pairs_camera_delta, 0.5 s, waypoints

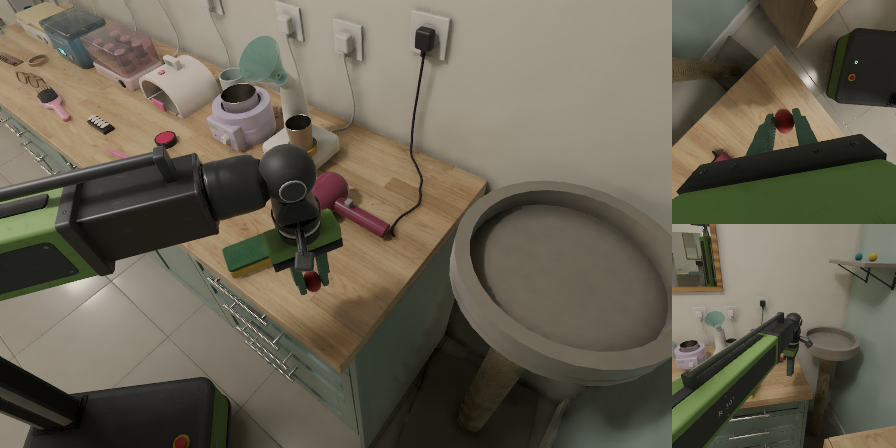R -41 100 709, 8 64 77, -91 35 -20, 30. Camera 1538, -8 -64 -76

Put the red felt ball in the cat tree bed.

position x=-5 y=-45 z=-54 grip=-1
